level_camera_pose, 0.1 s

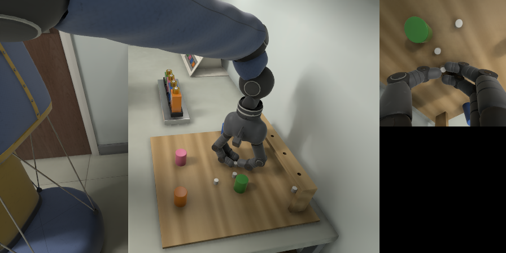R 163 517 490, 0 100 -1, -87 0 50, 2, tips 0 -14 158, 15 13 160, -15 9 159. Base. Camera 531, 3 62 78, 100 -5 0
R541629372500600499413500550002t500500500i500500500m500500500 B500500500

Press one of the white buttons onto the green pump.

R540623374500600500413500549000t500502499i500497498m500500501
